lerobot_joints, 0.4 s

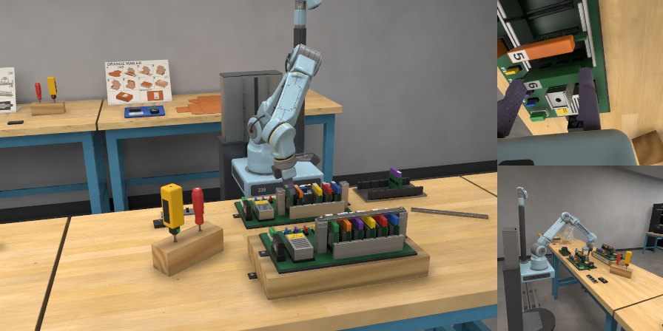R joints -18 40 -42 102 24 72 26, 557 -52 102, -2 23 -97, 100 -2 -2, 63. Torso joints 518. Base. Camera 1901 -507 686, -92 22 -33, 24 97 -2
{"j1.pos": -17.9, "j2.pos": 39.6, "j3.pos": -42.3, "j4.pos": 101.8, "j5.pos": 23.9, "j6.pos": 72.2, "j7.pos": 26.1, "grip.pos": 87, "t1.pos": 518.0, "forward.pos": 0.0, "left.pos": 0.0, "turn_left.pos": 0.0}

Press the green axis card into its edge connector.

{"j1.pos": -17.8, "j2.pos": 40.6, "j3.pos": -41.9, "j4.pos": 102.4, "j5.pos": 25.1, "j6.pos": 70.7, "j7.pos": 25.9, "grip.pos": 74, "t1.pos": 517.3, "forward.pos": 0.0, "left.pos": 0.0, "turn_left.pos": 0.0}
